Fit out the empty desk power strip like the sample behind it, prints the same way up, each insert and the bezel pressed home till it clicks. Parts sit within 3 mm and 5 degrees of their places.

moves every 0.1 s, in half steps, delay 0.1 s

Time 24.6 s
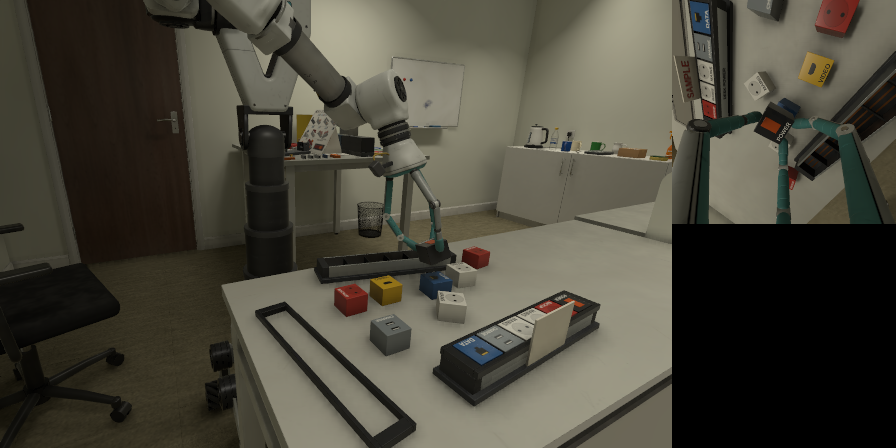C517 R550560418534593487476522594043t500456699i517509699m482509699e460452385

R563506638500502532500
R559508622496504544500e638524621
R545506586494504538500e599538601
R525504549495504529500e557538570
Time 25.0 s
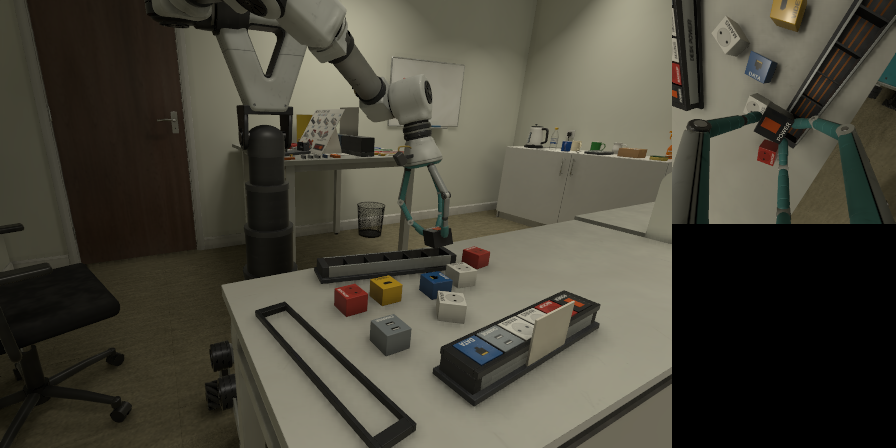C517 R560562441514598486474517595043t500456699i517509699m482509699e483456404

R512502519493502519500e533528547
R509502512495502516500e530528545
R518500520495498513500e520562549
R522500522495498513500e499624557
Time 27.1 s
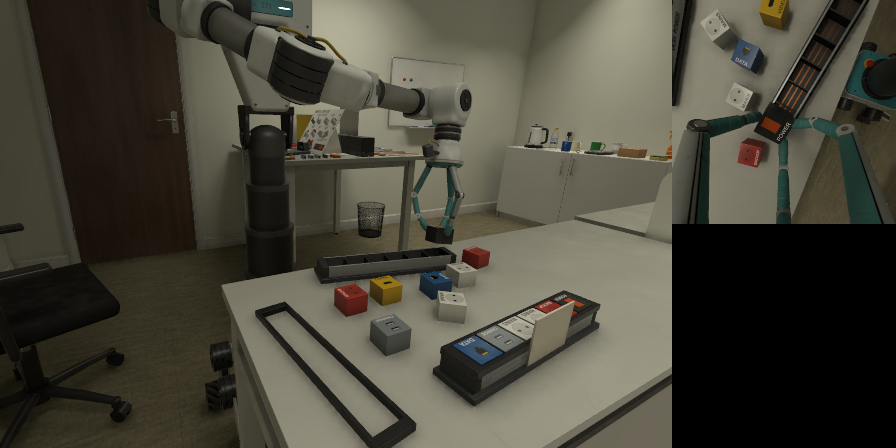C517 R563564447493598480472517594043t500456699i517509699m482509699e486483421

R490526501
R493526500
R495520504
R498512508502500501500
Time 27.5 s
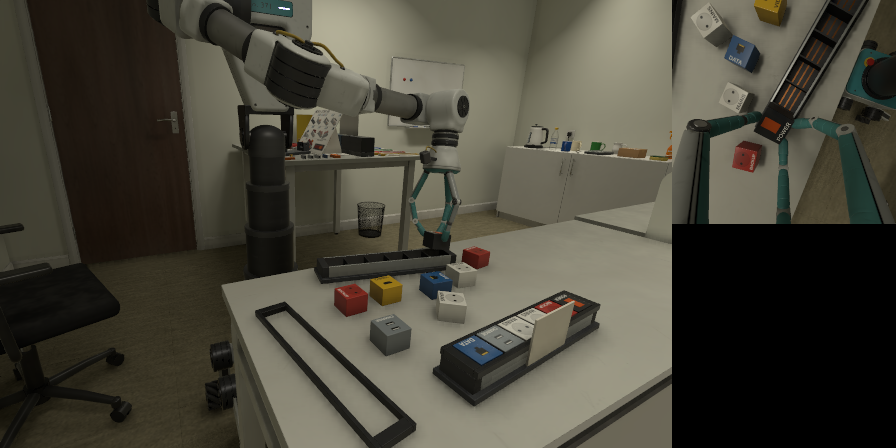C517 R562569447493598482472516595043t500456699i517509699m482509699e484485421

R502504504511500502500
R507500495521500503500
R503500488527500497500
R496502486527500490500
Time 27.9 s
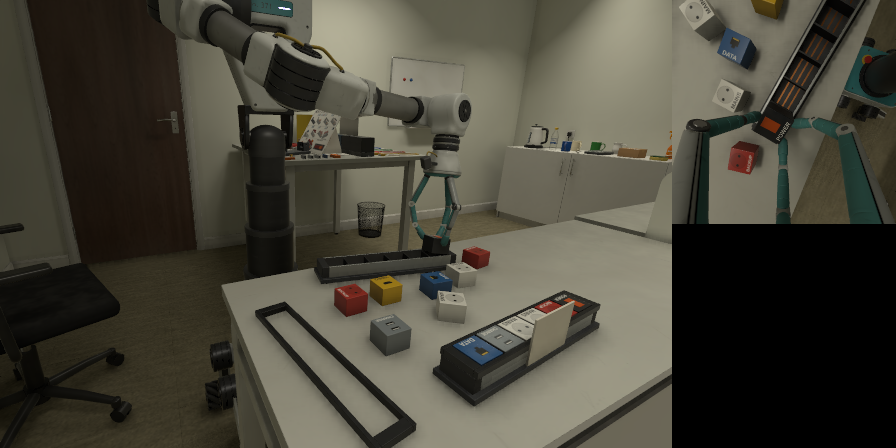C517 R562570447492599490472508596043t500455699i517509699m482509699e483486420

R490506490521500484500
R489510491513500485500
R493516496
R494522499
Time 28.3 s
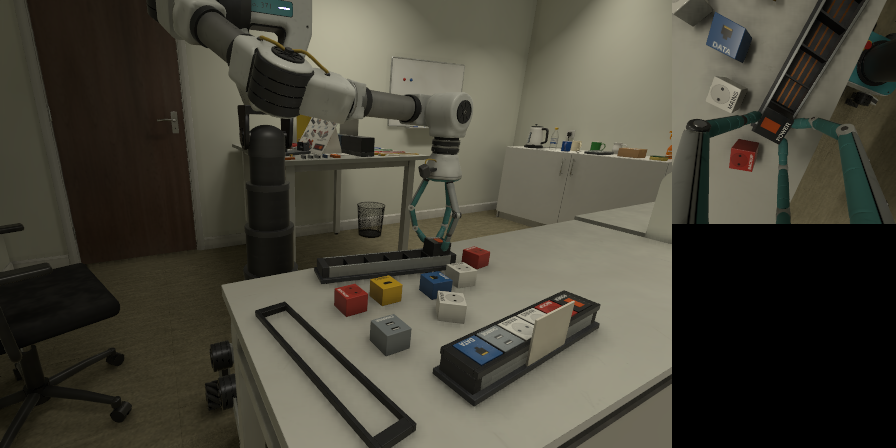C517 R562571446500600501472499596043t500456699i517509699m482509699e475489413

R496516500
hold
hold
hold
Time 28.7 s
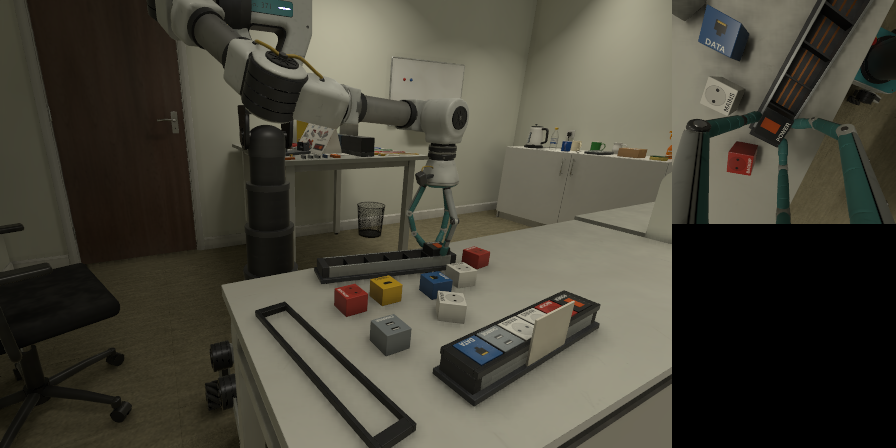C517 R561574446501600502472498596043t500456699i517509699m482509699e475490413

Rt500485500i501500500m502502500
Rt500477499i501500500m503503500
Rt500472498i501500500m503504500
Rt500495499i501499500m501501500
Rt500510501i501498500m499499500
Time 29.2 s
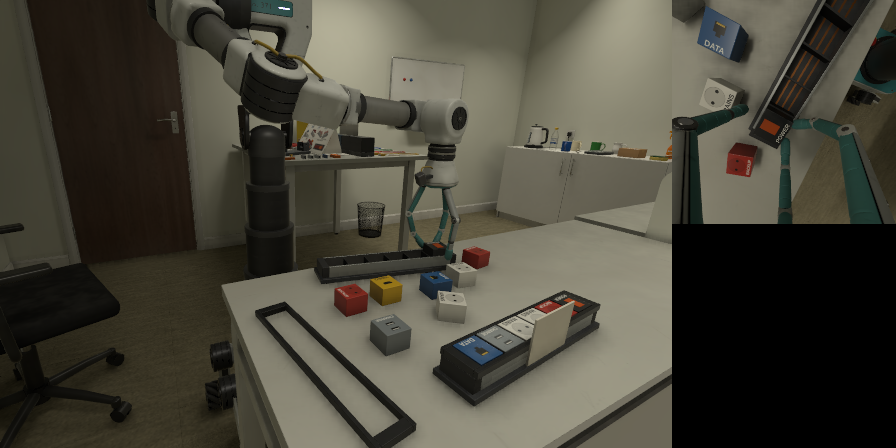C517 R561574446501600502472498596060t500430698i516510699m485512699e475491413

Rt500515501i501497500m498498500
Rt500509501i501496500
Rt500504500i501495500
Rt500502500i501495500
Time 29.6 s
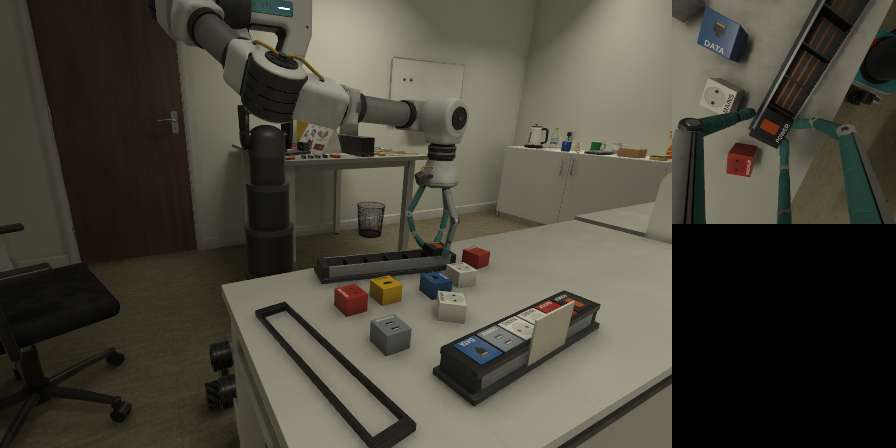C517 R561574446501600502472498596049t500446699i517509699m483510699e475490413

R500500500i501495500
hold
hold
Ri500495499
R500494500i499495499
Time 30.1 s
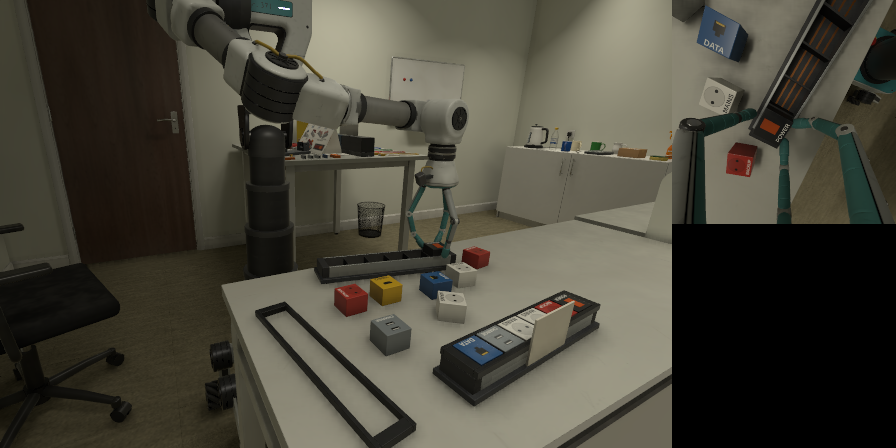C517 R561574446501600502472498596049t500446699i517509699m483510700e475491414

R499474502498502499500i499495498
R500454500496502500500
R503456490i499496498
R507470476i499498499
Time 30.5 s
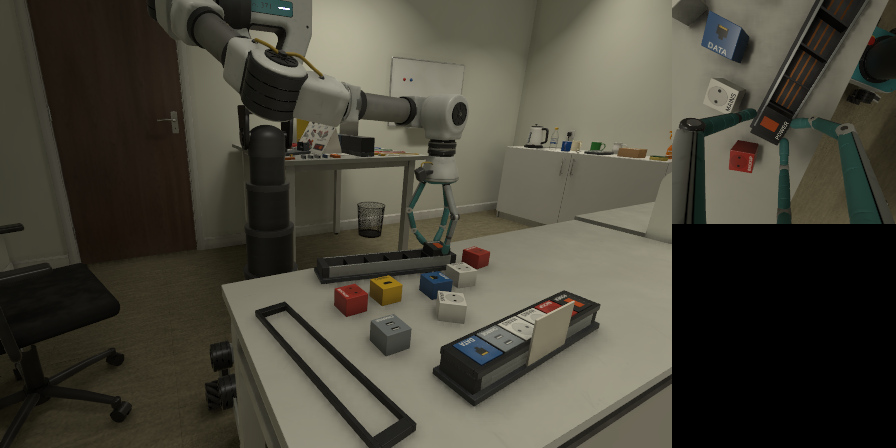C517 R561569446501600500473500596048t500446699i517507698m483510699e475488412

R508488470i500503501
R509498468i501504502
R507508481i501504502
R504518493
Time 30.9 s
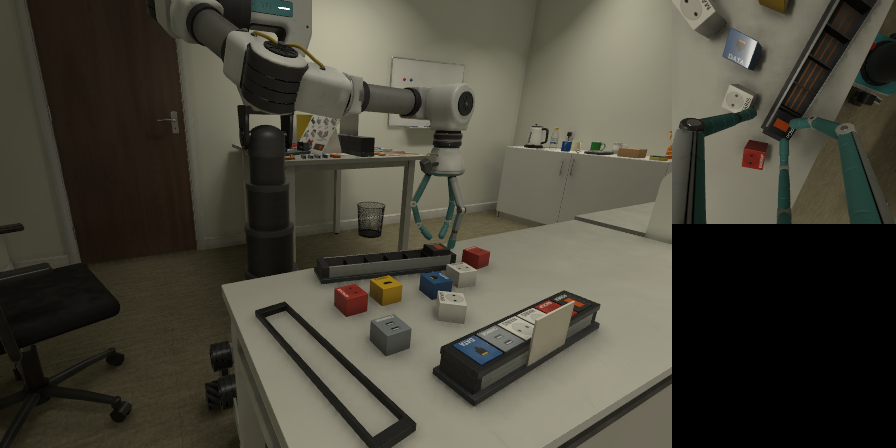C517 R563567440501600500473500596049t500446699i517508699m483510699e475487411

R501524503
R499530502
R499534502
R499538502
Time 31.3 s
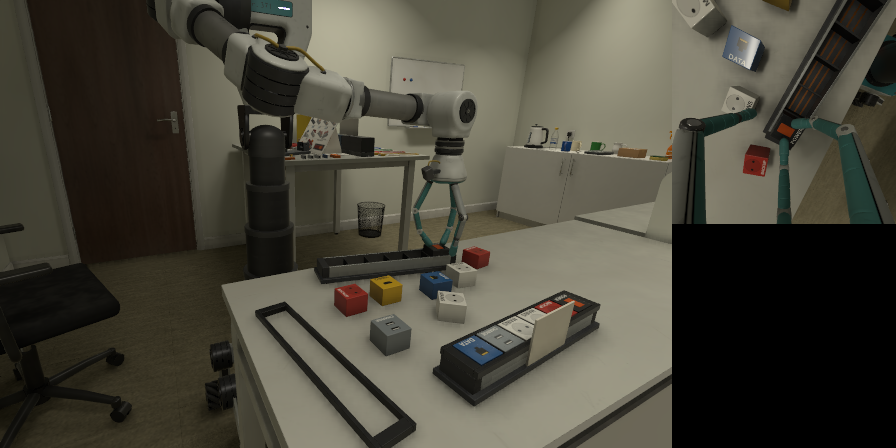C517 R563571440501600500473500596049t500446699i517509698m483510699e476488413

R497540501i501502503m498500502
Ri502505505m496502504
Ri500505505m495503505
Ri499506505m496503505
